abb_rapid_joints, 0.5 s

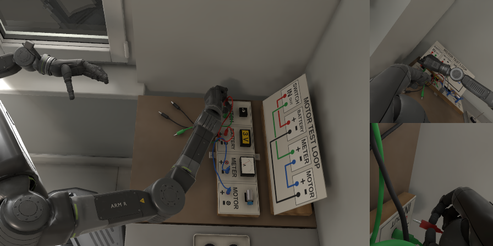R joints 63 14 -76 50 80 -11 -86, 721 -38 68, 86 -5 -50, 6 100 0, 0, tips 17 35 106, 19 55 108, 6 45 62, -10 43 56, -22 42 51. L joints -30 36 12 131 106 -36 15, 310 166 190, 7 -99 -15, -100 -7 -6, 96, tips 15 12 123, 21 -106 124, 4 -106 125, -13 -107 122, -28 -104 102. Torso joints 320. Base. Camera 132 -564 1202, 31 40 -86, 84 -54 6
T_ROB_R: MoveAbsJ [63.3,14.5,-76.1,49.7,79.9,-11.4,-86.3], vmax, fine, tool0;
T_ROB_R: g_MoveTo 0.1;
T_ROB_R: Set_thumb [17.3,35.0,106.0];
T_ROB_R: Set_index [19.4,55.3,108.1];
T_ROB_R: Set_middle [6.4,45.0,62.5];
T_ROB_R: Set_ring [-9.9,43.3,56.0];
T_ROB_R: Set_little [-21.8,41.7,50.9];
T_ROB_L: MoveAbsJ [-29.8,36.4,12.3,131.3,106.5,-35.8,14.7], vmax, fine, tool0;
T_ROB_L: g_MoveTo 96.0;
T_ROB_L: Set_thumb [15.0,12.0,123.1];
T_ROB_L: Set_index [21.1,-105.7,124.2];
T_ROB_L: Set_middle [4.0,-106.2,125.3];
T_ROB_L: Set_ring [-12.5,-106.9,121.5];
T_ROB_L: Set_little [-28.1,-104.4,102.2];
Set_torso [320.1];
Set_base [0.0,0.0,0.0];

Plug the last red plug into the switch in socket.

T_ROB_R: MoveAbsJ [62.8,14.2,-75.4,48.4,85.1,-11.1,-92.4], vmax, fine, tool0;
T_ROB_R: g_MoveTo 0.0;
T_ROB_R: Set_thumb [19.1,47.9,100.2];
T_ROB_R: Set_index [21.5,43.3,101.4];
T_ROB_R: Set_middle [6.4,45.5,62.7];
T_ROB_R: Set_ring [-10.0,43.5,55.9];
T_ROB_R: Set_little [-21.4,41.7,50.8];
T_ROB_L: MoveAbsJ [-29.7,36.4,12.3,131.3,106.5,-35.8,14.8], vmax, fine, tool0;
